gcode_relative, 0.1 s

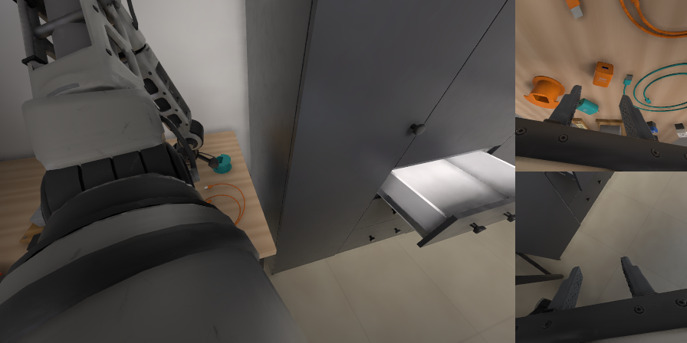R 414 -216 271, 48 23 -85, 43 -90 0, 58. L 88 563 201, -36 30 -88, -64 -77 -1, 57. Base. Head 57 42. Camera 86 70 623, 41 62 -67, 84 -55 0

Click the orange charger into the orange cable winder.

G4 P0
